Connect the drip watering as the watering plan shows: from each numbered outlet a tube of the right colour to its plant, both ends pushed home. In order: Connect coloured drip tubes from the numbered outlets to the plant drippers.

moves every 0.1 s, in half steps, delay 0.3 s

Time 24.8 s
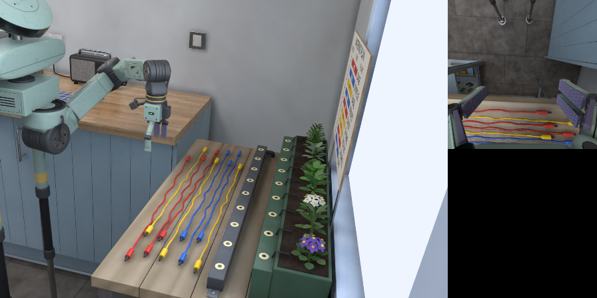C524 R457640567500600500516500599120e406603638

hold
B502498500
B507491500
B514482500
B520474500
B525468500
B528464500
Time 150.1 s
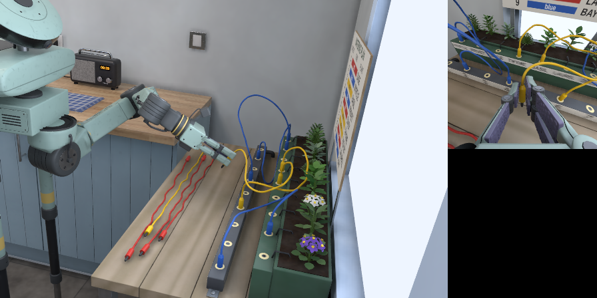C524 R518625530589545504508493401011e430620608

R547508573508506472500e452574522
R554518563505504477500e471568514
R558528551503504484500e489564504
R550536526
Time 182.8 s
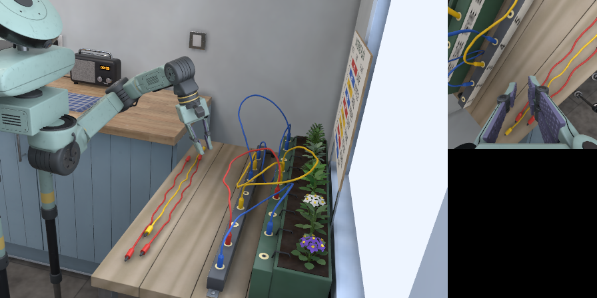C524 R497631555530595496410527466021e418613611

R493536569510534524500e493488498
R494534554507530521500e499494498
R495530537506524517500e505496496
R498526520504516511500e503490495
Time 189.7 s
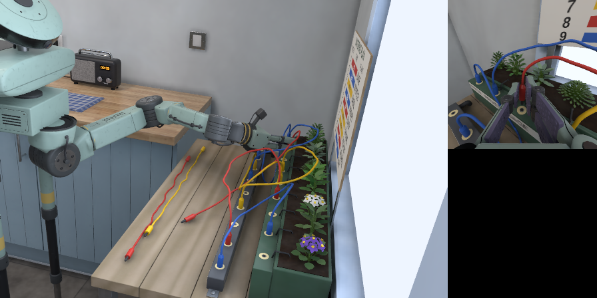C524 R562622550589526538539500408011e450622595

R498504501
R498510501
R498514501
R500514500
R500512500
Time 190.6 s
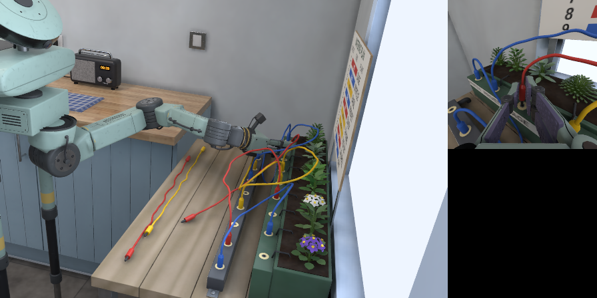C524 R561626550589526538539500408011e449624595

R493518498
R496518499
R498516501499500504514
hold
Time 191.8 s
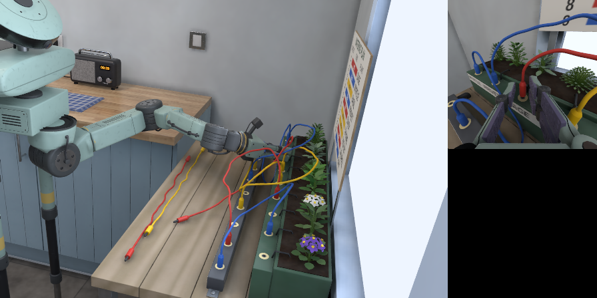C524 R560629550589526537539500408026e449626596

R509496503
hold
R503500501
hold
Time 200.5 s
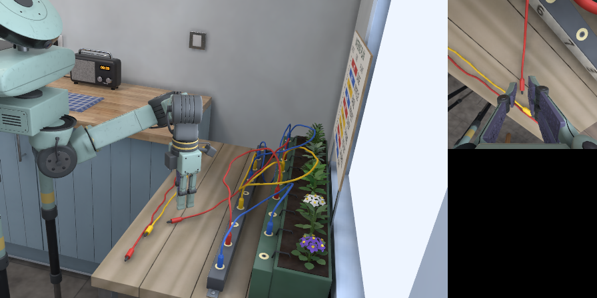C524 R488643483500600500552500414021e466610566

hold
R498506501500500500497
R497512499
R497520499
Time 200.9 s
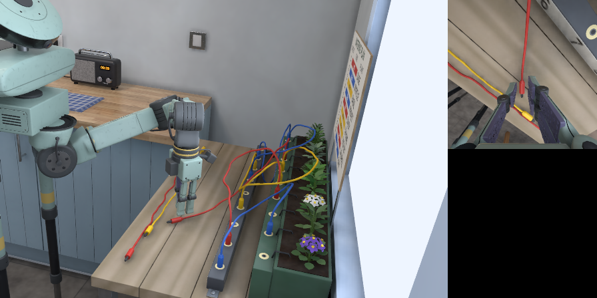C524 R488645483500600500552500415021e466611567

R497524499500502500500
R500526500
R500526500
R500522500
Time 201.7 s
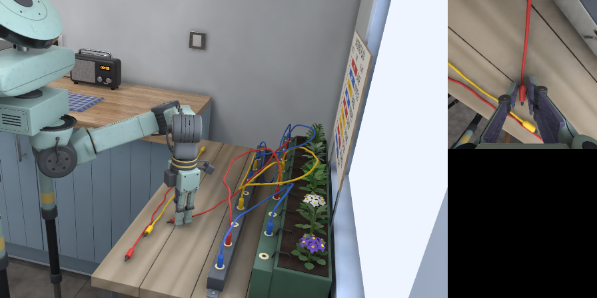C524 R488653483500600500551500414018e467616568

hold
hold
hold
hold
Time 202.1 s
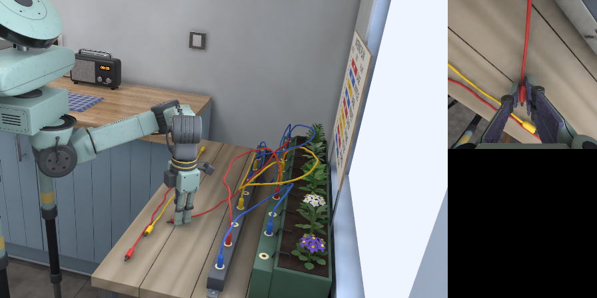C524 R488653483500600500551500414011e467615568

R500502500
R500492500
R501478504
R509462520504502492500
R519452540507502483500
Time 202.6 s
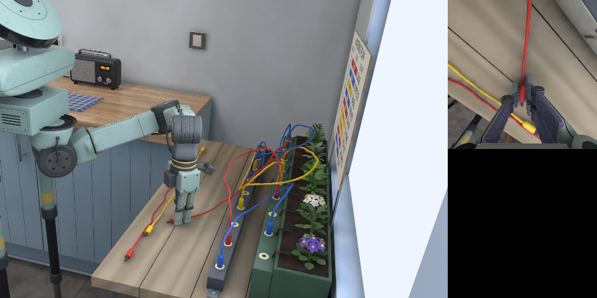C524 R488653483500600500551500414011e467615568

R527444557509504474500e467460534
R533438569509506470500e457458543
R538438580512506467500e451466551
R545440593515504462500e447474557
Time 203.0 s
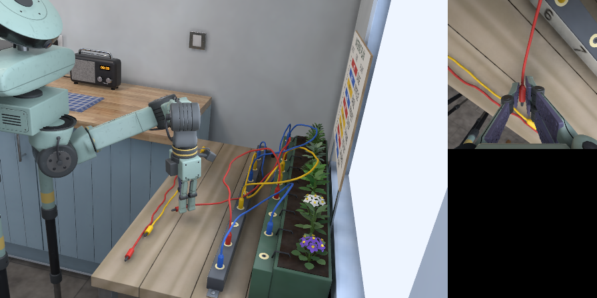C524 R491643491511599504549498413011e463609572

R548448604517504461500e441484565
R551454612517504461500e436494569
R554470615517504461500e433508572
R556482621519504462500e431520573
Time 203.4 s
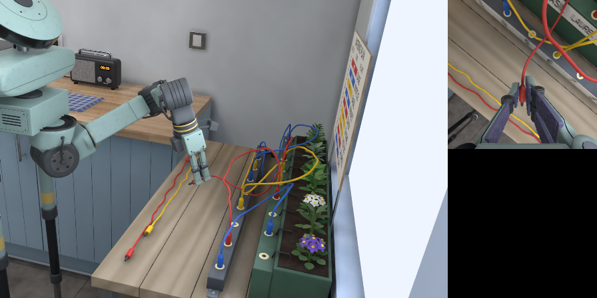C524 R501630510538592512545494411011e451604584

R557490626519504462500e429536573
R557496626517504461500e423548573
R557498625517506461500e419554568
R554498623517508463500e422562559
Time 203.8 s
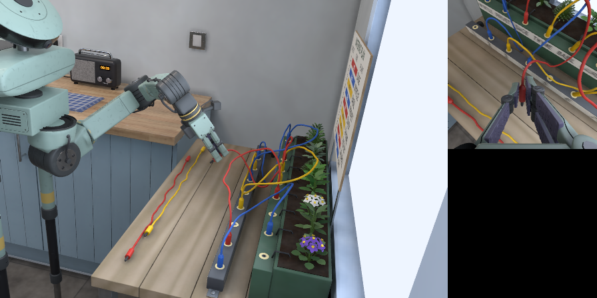C524 R512626536562576522540494409011e437608600

R553498619516508463500e422568552
R551500612516508463500e429570542
R548500604516510463500
R545500593514510466500
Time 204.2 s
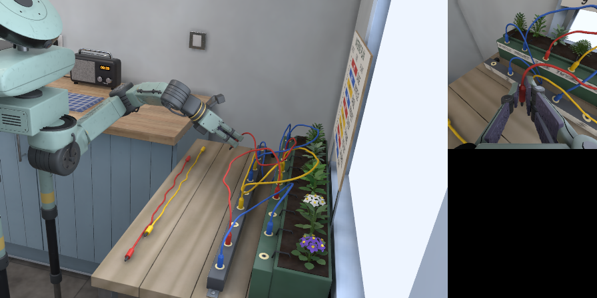C524 R524625563581553526534495406011e420621613

R542504585511510469500
R545508576510510474500
R552520565510508478500
R557532553507504483500
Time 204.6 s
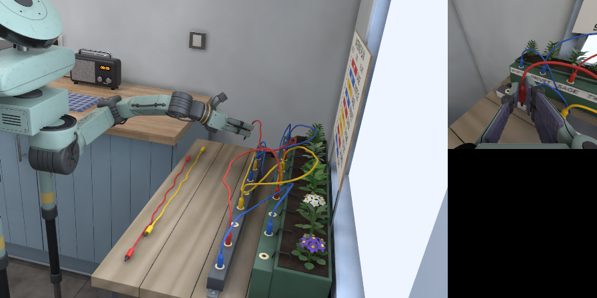C524 R534624584593529525526498404011e408637619

R550540532503502491500
R538540513
R521534501
R508526498
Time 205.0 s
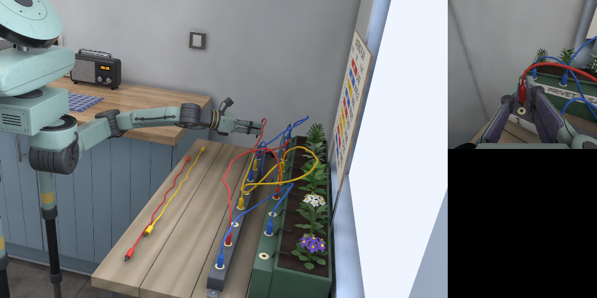C524 R545630596596516523523501403011e408648618

R501516497
R502508499
hold
hold
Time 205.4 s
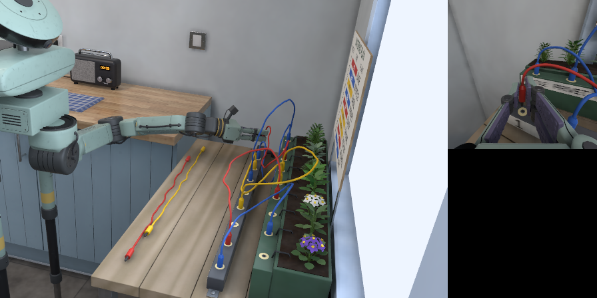C524 R548635596596515523523501403011e409652618

hold
hold
hold
hold
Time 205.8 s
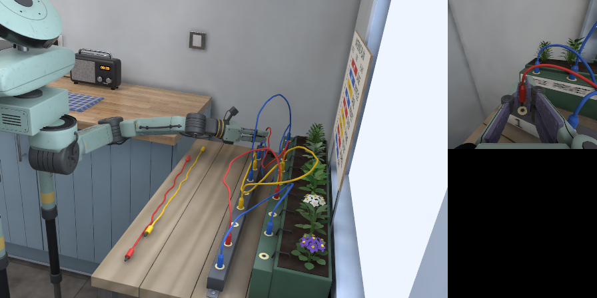C524 R548635597596516522523500403011e410652618

R499508498
R501518497
R502520499
R502516499
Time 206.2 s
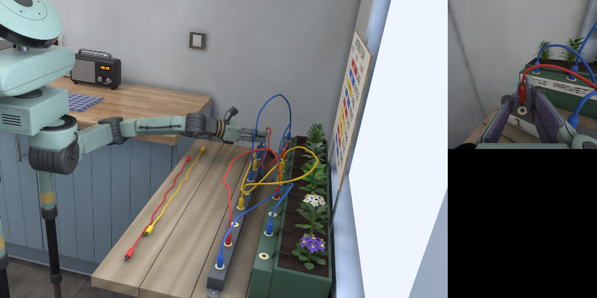C524 R548636596596516522523500403011e410652617

R497514499
R494514500
R494516500
R494518500
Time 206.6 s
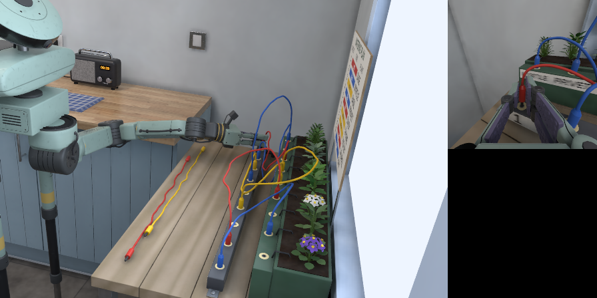C524 R548639596596515523523500403011e409655617

R496520499500500500500
R496520501
R498522501498500501500
R498524501498500501500
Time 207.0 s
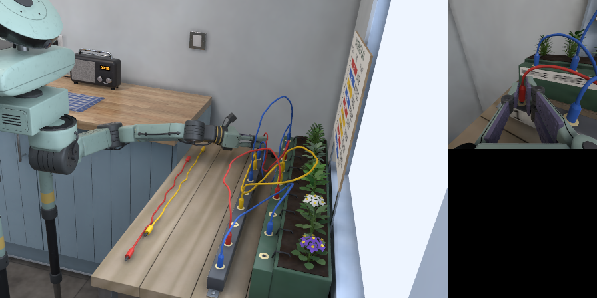C524 R547641596597513522522501403011e408658617

R500526500
R501528502
hold
R503524501
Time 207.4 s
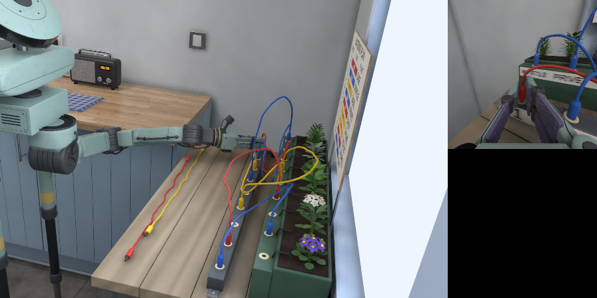C524 R546641596597509522522500402011e407662616

R503516501
R503506501
hold
R500506500
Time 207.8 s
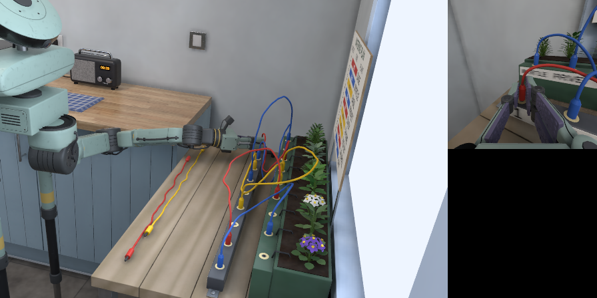C524 R546642596597510522522500402011e407662616

hold
hold
R502502499497500511500
R502502499495500518500
R502506499
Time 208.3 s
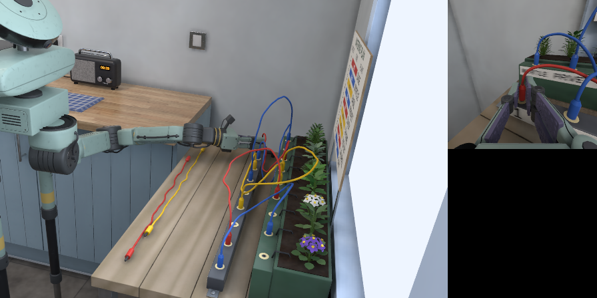C524 R547642596597511522522500402011e407660617

R500512500
R500516500
R500520500499500504500
R500524500
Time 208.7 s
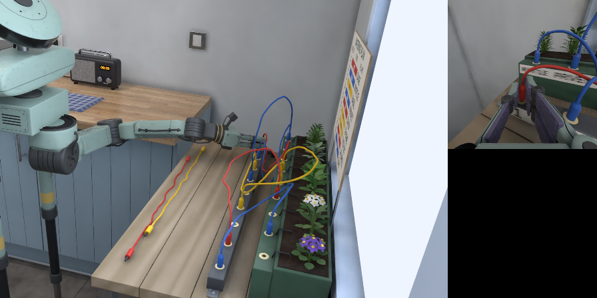C524 R547641596596518522522500402011e408654617

R500526500
R500522500
R500518500
R500510500
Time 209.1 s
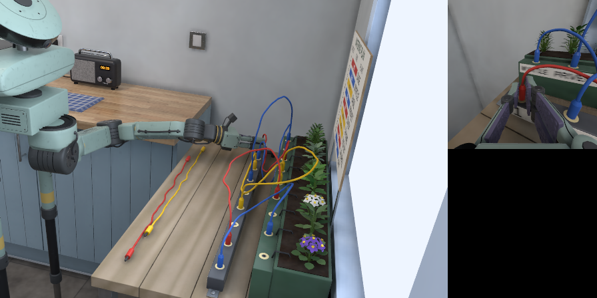C524 R547643596596518522522500402011e408655617

R502502499
R500500500
hold
hold
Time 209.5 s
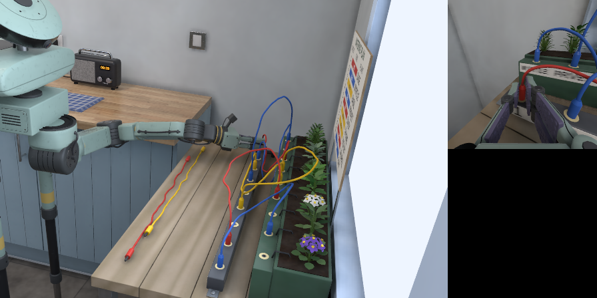C524 R547643596596519522522500402011e408654618

R499500498500500500510
hold
hold
hold
hold
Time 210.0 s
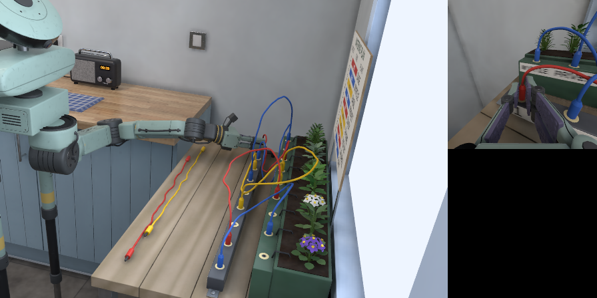C524 R547643596596520522522500402012e408654618

hold
R492498501
R478492497
R459480484497500503500
R444468463492500507500
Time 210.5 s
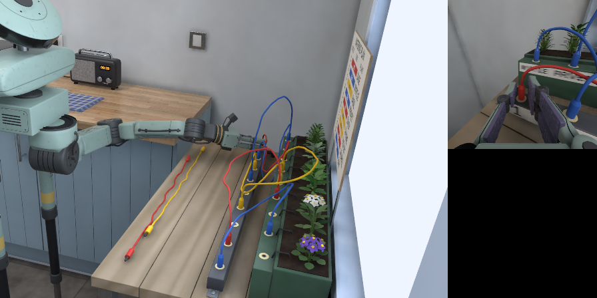C524 R547642596596520522522500402021e408654618

R441456448487498511500
R450452436483498514500
R458456427480496517500
R458464421477494520500
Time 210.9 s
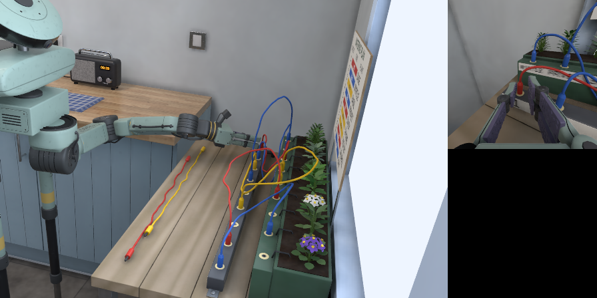C524 R537637591595524521522497403021e403648619

R454476410474492525500
R447490399472492530500
R442500392473490534500
R440502385473488534500
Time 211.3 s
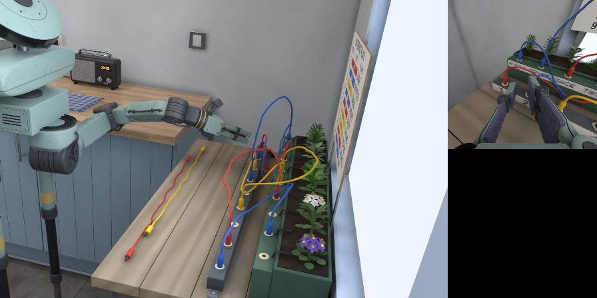C524 R527629575590538519527485405021e409635618

R439502381475484533500e579432458
R436502380475484533500e580430447
R432502375474482531500e581434438
R432502373476480531500e584438427
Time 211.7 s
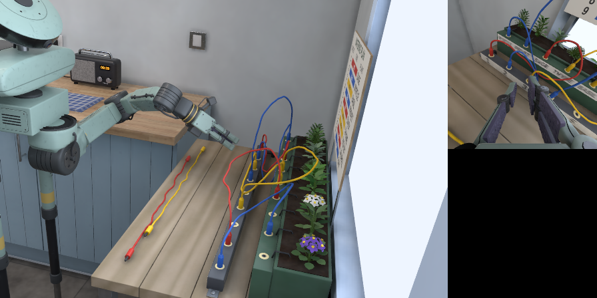C524 R515628551577561516539474411021e424622611

R432502375476478531500e579444420
R433502377476476531500e574448415
R434504380478474530500e566452412
R437506384478474530500e558460412
